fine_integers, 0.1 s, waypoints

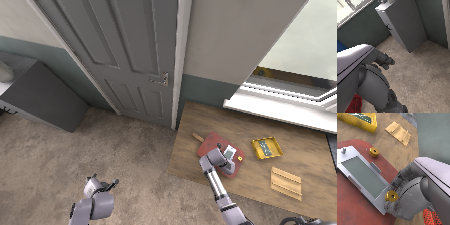R 203 -378 57, 2 -1 -100, -63 -78 0, 18, tips 15 30 124, 22 63 125, 5 63 125, -12 43 55, -28 40 51. L 294 325 179, 13 2 -99, -61 -79 -9, 96, tips 15 12 123, 26 -105 124, 5 -106 125, -16 -106 122, -40 -102 103. Base. Head -15 63. Camera 221 -16 953, 44 -12 -89, -26 -97 0
20342,-37781,5653,29602,-10423,319,1756,1500,3026,12371,2189,6312,12541,500,6252,12450,-1176,4261,5531,-2765,3969,5083,29409,32450,17892,-29111,10080,-1773,9600,1501,1197,12309,2592,-10542,12444,500,-10618,12530,-1612,-10640,12166,-3972,-10203,10318,0,0,0,-2606,10986

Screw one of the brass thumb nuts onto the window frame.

20158,-37759,5641,26503,-16711,97,343,1739,4977,11683,2093,5171,12182,500,5460,12142,-1155,4183,5585,-2744,3977,5076,29365,32499,17897,-29110,10087,-1757,9600,1500,1195,12310,2591,-10540,12445,500,-10616,12531,-1612,-10640,12166,-3972,-10202,10319,-11,-9,4,-2501,10986
